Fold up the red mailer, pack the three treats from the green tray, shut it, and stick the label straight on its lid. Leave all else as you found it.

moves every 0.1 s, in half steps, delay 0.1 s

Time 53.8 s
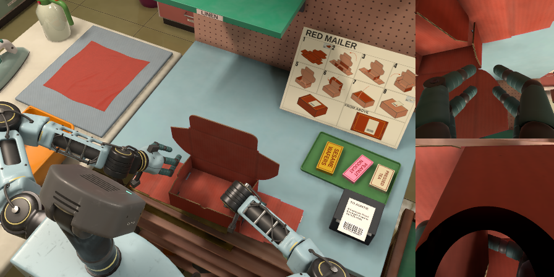C553 R518799410517592536410500544000t519494607i519507607m481506607r481493607e553740328 L461769437552568551430500572023t518520631i519480631m481480631r481520631e362707423

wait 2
Lt500501500
Lt500507502i500493502m500493502r500507502
Lt500522504i500478504m500478504r500521504
Lt500534502i500466502m500464502r500534502
Lt500535498i500464499m500461498r500536499
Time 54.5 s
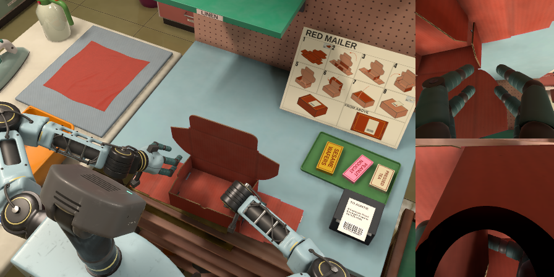C553 R518799410517592536410500544000t519494607i519507607m481506607r481493607e553740328 L461769437552568551430500571049t518534635i519468634m481468634r481531634e362707423

Lt500526495i500471496m500472496r500529496
Lt500514497
hold
Li500497499
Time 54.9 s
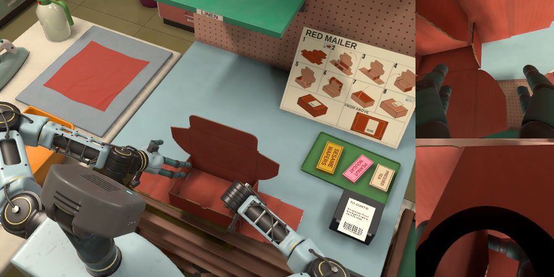C553 R518799410517592536410500544000t519494607i519507607m481506607r481493607e553740328 L461769437552568551430500571112t518565631i519436631m481436632r481564631e362707423

L496500500t500494500i500506500m500505500r500494500
L479504504497506499500t500488500i500512500m500512500r500488500
L455508507494510499500i500512500r500488500
L428516513492514498500t500490500i500511500m500511500r500489500e392538431
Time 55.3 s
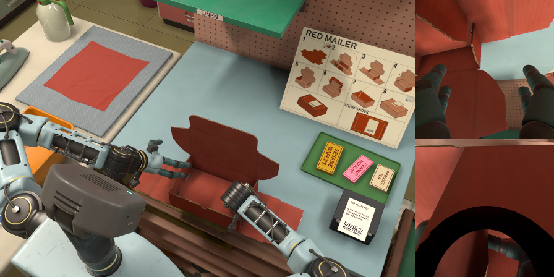C553 R518799410517592536410500544000t519494607i519507607m481506607r481493607e553740328 L460770438553569550431500572099t518557632i519442631m481442632r481558631e358708421

L404522516492516495500t500490500i500511500m500510500r500489500
L390530520497512492500t500490498i500511495m500511497r500489495
L385534521504508491500t500490493i500511490m500510492r500489490
L387538520509498492500t500493492i500506496m500507494r500494496e413528378
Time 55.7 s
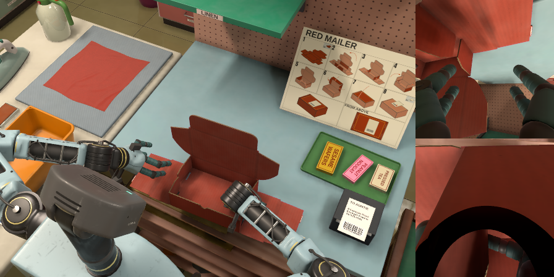C553 R518799410517592536410500544000t519494607i519507607m481506607r481493607e553741328 L445773440559568543437505578073t518545631i519456629m481455630r481544629e338716403

L388542522514490496500t500492500i500512498m500512500r500488498e435516387
L388546522513482499500t500499498i500502495m500502495r500498495e452504402
L391548522514476500500t500497499i500505499m500505499r500495499e465502415
L396556519511472498500t500489496i500514497m500515496r500486497e476500432
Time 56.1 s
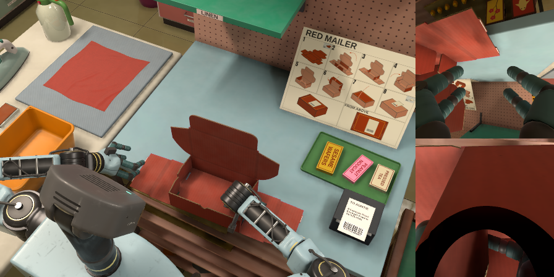C553 R518799410517592536410500544000t519494607i519507607m481506607r481493607e553741328 L426780444558563551433502574058t518538626i519464624m481463625r481536624e328717386

L406566517508470497500t500500495i500498497m500499496r500502497e488502458
L433580510503472498500t500498500i500504498m500504499r500496498e498508494
L462592503502474499500t500506497i500491497m500491496r500509497e515514538
L487596499501478502500t500499499i500502499m500501499r500498499e531508582
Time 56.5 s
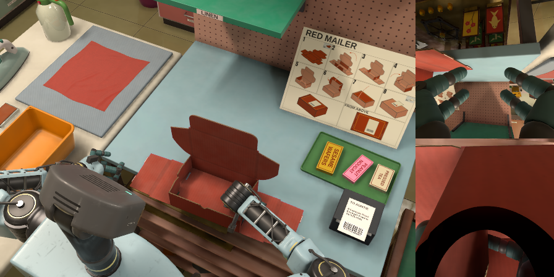C553 R518799410517592536410500544000t519494607i519507607m481506607r481493607e553741328 L411791447550560562422500563050t518535623i519468621m481468622r481532621e327719383

L501598497501480502500t500503498i500494500m500494499r500506500
L507598496501484502500t500502499i500496500m500496499r500504500
L515592493500486500500e583516623
L535572485i500498499e579528599
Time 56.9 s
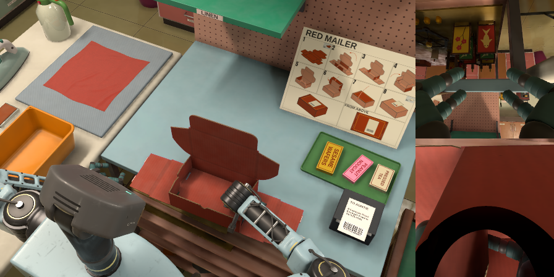C553 R518799410517592536410500544000t519494607i519507607m481506607r481493607e553740328 L410807447543560568416499554057t518537621i519464621m481463621r481536621e337719402

R500514500502500499500 L558548475499494498500r500501499e572542573
L569526470e557542549
L567506471500500500500e540536529
L549476481498504501500e503512501
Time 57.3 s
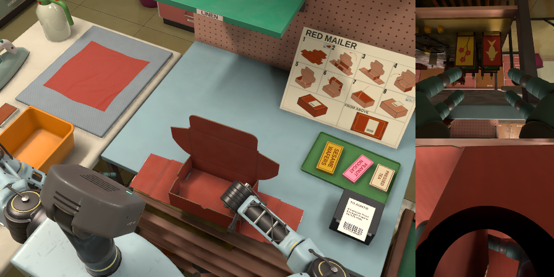C553 R518799410517592536410500544000t519494607i519507607m481506607r481493607e553740328 L419815443541560569414500551059t518538620i519462620m481462620r481538620e347726412

L531446490498510501500e468490473
L516418499500518500500e442470447
L512404504502526499500e432458434
L512408511503536498500
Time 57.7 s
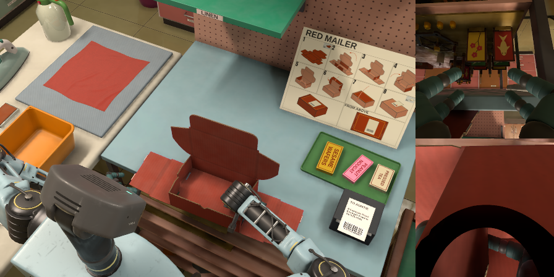C553 R519799410518592536410500544000t519494607i519507607m481506607r481493607e553740328 L424807441544561566417499556059t518538620i519462620m481462620r481538620e341723406

L514420515502542496500
L522424512499544498500
L532418506497540502500
L549408495493532507500
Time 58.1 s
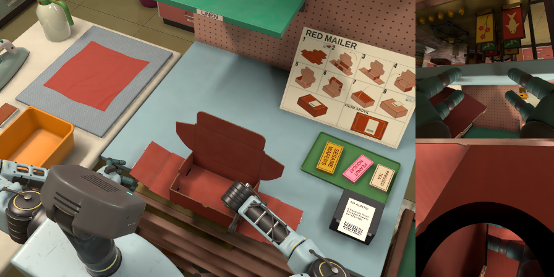C553 R519799410517591537410499544000t519494607i519507606m481506606r481493607e553740328 L427794443558560555432499573059t518538620i519462620m481462620r481538620e334717397

L563408484490524514500
L577414472482518521500
L586426464477514527500
L586440460473506532500
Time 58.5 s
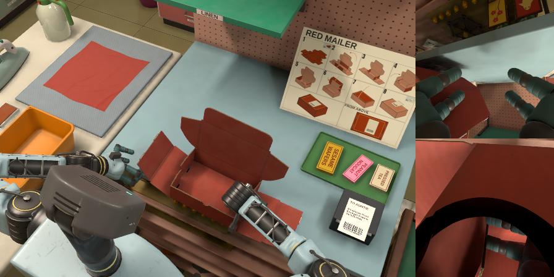C553 R519799410517591537410499544000t519494607i519507606m481505606r481492607e553741328 L437779441560568543442499581059t518538620i519462620m481463620r481538620e336716400

L580452458473496536500
L572464461474488538500
L566476465474482538500e623496600
L563486469473478536500
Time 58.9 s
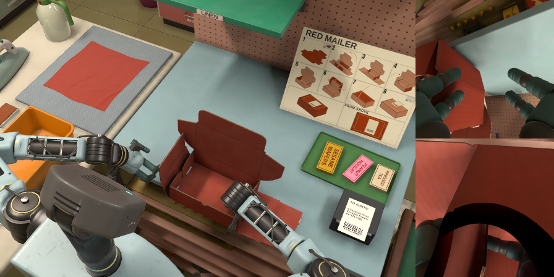C553 R519799410518591536410500544000t519494607i519507606m481505606r481492607e553741328 L449772434545583532441501581059t518538620i519462620m481462620r481538620e351718416

L561494473474474533500
L559498474474470531500
L554502477475466528500
L547510484476464525500
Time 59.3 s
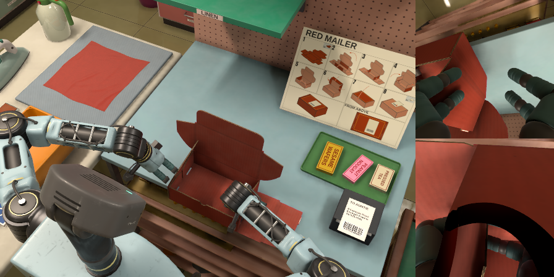C553 R519799410518592536410501544000t519494607i519507606m481505606r481493607e553740329 L458771430525594524430500571059t518538620i519462620m481464620r481538620e372716427

L543518489475462521500m500497500
L541530490476462518500i500496501m500496500
L541542486475462516500i500494501
L536558486476470515500i500493501
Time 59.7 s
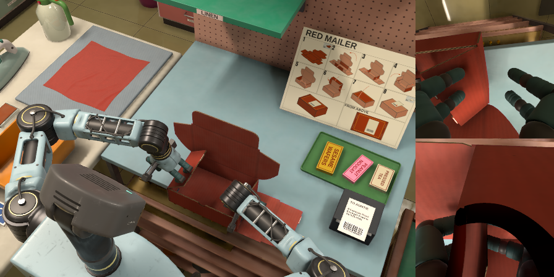C553 R518799410518592535410501544000t519494607i519507607m481505606r481493607e553740329 L465774428509599514417500555055t518538620i519467619m481462620r481538620e386718430

L533570488480478513500i500492501m500500501
L525578494483488511500i500492502m500501500
L517576496484494508500i500493502e533530496
L508556497
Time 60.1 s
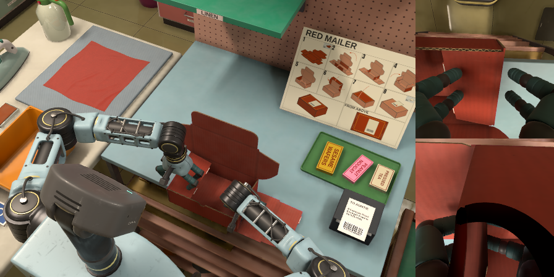C553 R518799410518592535410501544000t519494607i519507607m481505606r481493607e553740329 L470784426501600502410500545060t518538620i519461620m481461620r481538620e394724430

Li500499500
Li500502499
L500504500i500503499m500500501
hold
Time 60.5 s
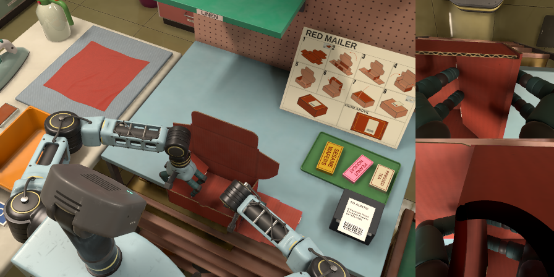C553 R518799410518592535410500544000t519494607i519507607m481505606r481493607e553740329 L470790425500600498410501544062t518538620i519460620m481462619r481538620e395725429

hold
Li500501500
L499504506498504504500t500493494i500509494r500492494
L497510514490508506500
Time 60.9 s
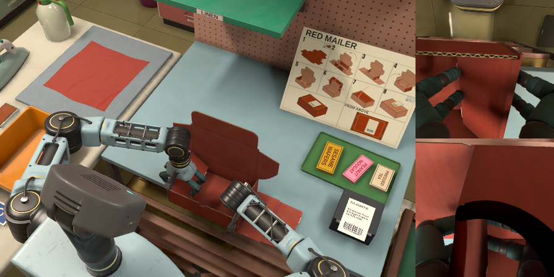C553 R518799410518592535410500544000t519494607i519507607m481505606r481493607e553740329 L470790425500600498410501544060t518538620i519462620m481462620r481538620e395725429

L495514518481508512500t500501501i500508494r500492494
L494516516475506513500i500506495r500502501
L493518512470502517500i500504496m500501500
L492518505469500518500i500503497
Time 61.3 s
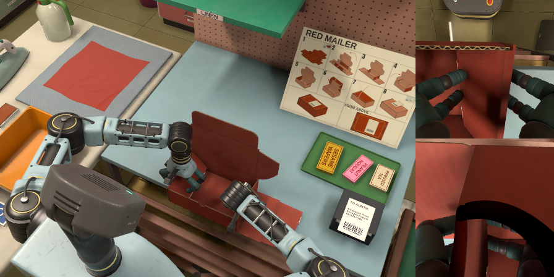C553 R518799410518592535410500545000t519494607i519507607m481505606r481493607e553740329 L469792428494599488412500548049t518537620i519471613m481462620r481532615e398726429

L492518503469500518500i500503498
L492516503470500517500i500503498r500501501
L492514503474500514500i500503498
L492512503475500513500i500503499
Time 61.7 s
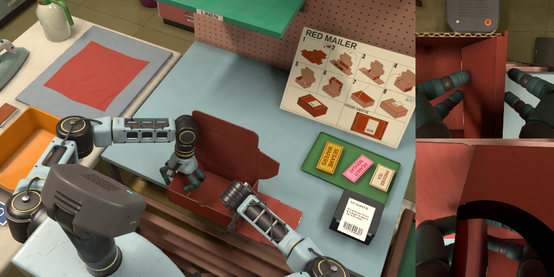C553 R518799410518592536410500545000t519494607i519507607m481505606r481493607e553740329 L468794428485594471412500548047t518537620i519475610m481462620r481535617e404729428

L493508504481500512500t500496499i500504499m500507499r500494499
L493504504487500509500t500488497i500511495m500518496r500483495
L495502503490500504500t500482494i500518489m500528490r500475489
L493500504492500495500t500484494i500517489m500527489r500478489
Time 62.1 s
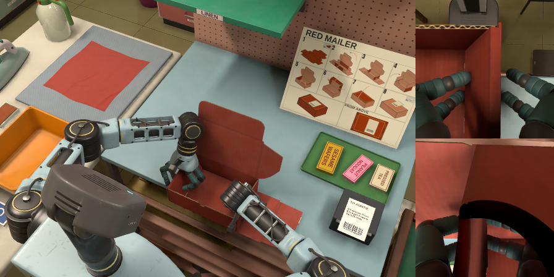C553 R519799410518592536410500545000t519494607i519507607m481505606r481493606e553740329 L467795428479590461412500548033t518530618i519480608m481470619r481525615e407731426

L495500503492500488500t501488492i500514491m500520484r500484485
L495500503493500485500t501488485i500514494m500514482r500486484
L498498501492500484500t500485486i500519494m500513485r500481484
L498498501492500484500t499489491m500509492r500482487
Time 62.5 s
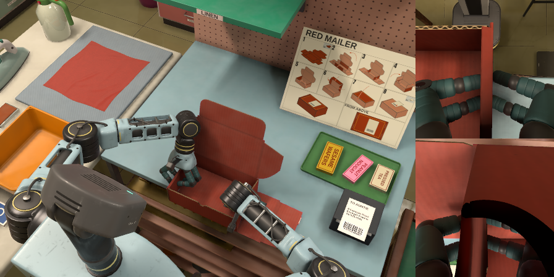C553 R518799410518592536411500545000t519494607i519507607m481505606r481493606e553740329 L466796428484589457412507547004t520513606i519493602m481493604r481513607e404732427

L498498501492502484500t499492496m500508495
L498498501493502485500i500518490r500482486
L497500499494502487500i500519487r500481484
Lt500492495
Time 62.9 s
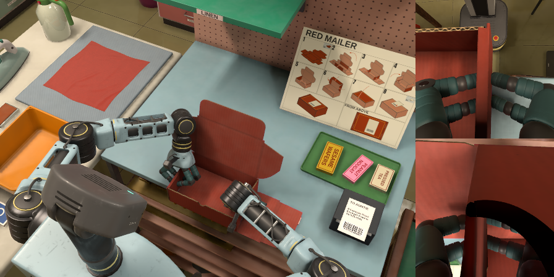C553 R519799410518592536411500545000t519494607i519507607m481505606r481493606e553740329 L467795428490588454413515546003t518512607i519493606m481494606r481514609e402732427

L497502499502504499500
L497504499508504512500i500519484r500481484
L496504500514504522500e533484500
L496506500518504529500
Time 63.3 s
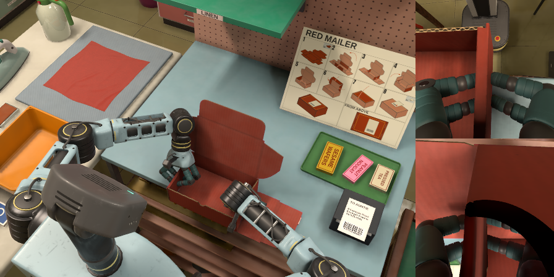C553 R519799410518592536411500545000t519494607i519507607m481505606r481493606e553740329 L466795429488588454412512546003t519512608i519493605m481493606r481513609e404732427

L496504500516504525500t500493496
hold
L498504501506502506500
hold
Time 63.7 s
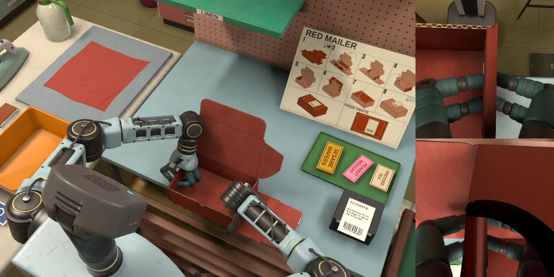C553 R519799410518592536411500545000t519494607i519507607m481505606r481493606e553741329 L466795429475589461412496547002t519513608i519495604m481493605r481512609e409730426

hold
hold
L499510503498504497500t500494497i500515488m500504497r500486487
L501518502497504495500t500496499i500513491m500501500r500488490
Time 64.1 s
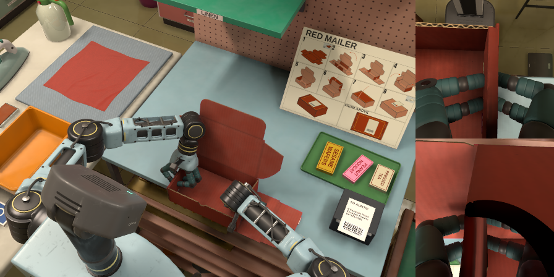C553 R519799410518592536411500545000t519494607i519507607m481505606r481493606e553741329 L466796429475589462412496547002t519514609i519495604m481493605r481513609e409730426

L502524503t500498500i500511493m500499501r500490491
L500526504i500510496m500497502r500491493
L499522503t500496497i500506501m500498500r500493495
L499516503t500497497i500505502m500498500r500493496
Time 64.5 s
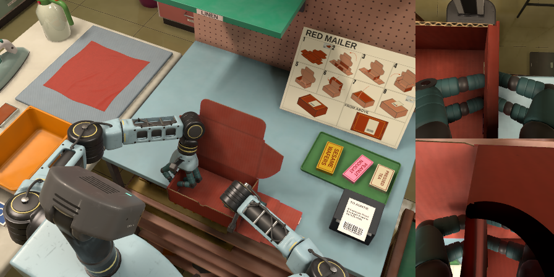C553 R519799410518592536410500545000t519494607i519507607m481505606r481493606e553741329 L466796429476589462412497548003t519515609i519495604m481491606r481514609e409730426

L499514503t500497498i500505503m500499500r500494497
R500516500 Lm500499501
Lt500498499m500499501
Li500505500r500495498
hold
Lm500499500
